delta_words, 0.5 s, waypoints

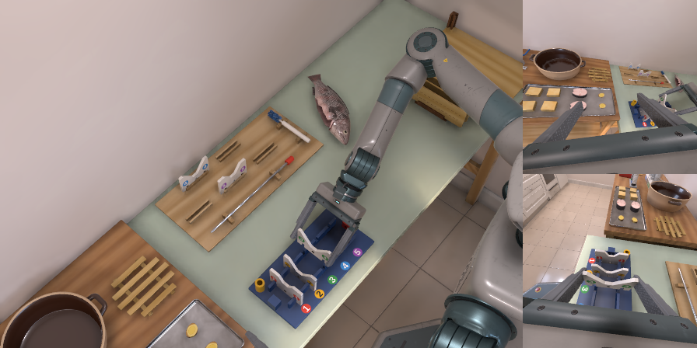R 85 1496 743, -47 73 -50, -73 0 68, 109. L -106 1308 387, -40 60 70, 66 -35 67, 128. Base. Camera 1619, -3 84 55, 100 3 0

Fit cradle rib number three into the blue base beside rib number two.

R down 53 tipaway 0 close 10 L right 0 B500500500
